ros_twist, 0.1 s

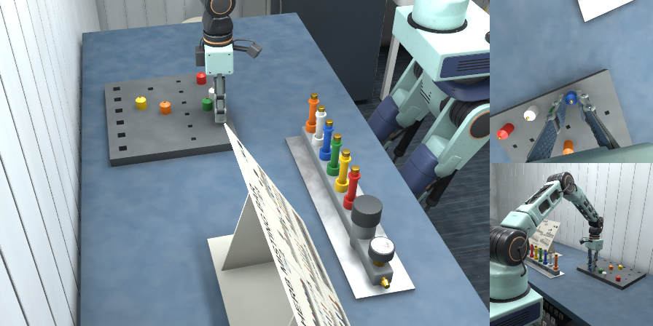R 622 138 46, 1 0 -100, 11 99 0, 24. Base. Camera 794 1314 834, -15 -77 -62, -98 20 -1

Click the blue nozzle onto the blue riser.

twist: {linear: {x: -0.020, y: 0.025, z: 0.100}, angular: {x: 0.00, y: 0.00, z: 0.00}}
gripper: {position: 0.000}
cmd_vel: {linear: {x: 0.000, y: 0.000}, angular: {z: 0.00}}
